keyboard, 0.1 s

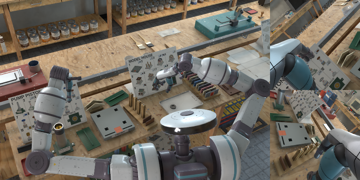R 201 1184 1365, 0 100 -1, -95 0 30, 26, tips 22 26 153, 22 89 154, 8 55 93. L -362 1145 1282, 0 100 0, 16 0 -99, 119, tips 22 14 152, 30 -130 154, 6 -130 154. Camera 1449, 2 66 75, 100 -3 0

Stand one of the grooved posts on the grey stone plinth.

R> a8 f6 q4 x1
